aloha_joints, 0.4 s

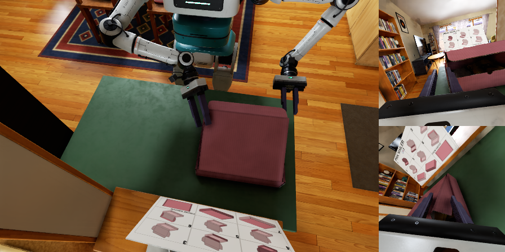R joints 85 13 -107 103 -164 59 157, 559 103 144, 76 42 -50, -19 -58 -79, 58. L joints 50 93 -115 121 -75 -66 145, 424 440 130, 100 4 -4, 4 -100 -5, 31. Torso joints 329. Base. Camera 986 180 903, -46 -15 -87, -22 97 -5
[0.879, 1.630, -2.000, 2.113, -1.304, -1.150, 2.527, 0.24, 1.479, 0.234, -1.865, 1.804, -2.867, 1.024, 2.746, 0.45, 0.329, 0.000, 0.000, 0.000]

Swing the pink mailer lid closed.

[0.998, 1.794, -1.982, 2.175, -1.293, -0.864, 2.345, 0.26, 1.537, 0.216, -1.935, 1.805, -2.858, 1.004, 2.821, 0.45, 0.329, 0.000, 0.000, 0.000]
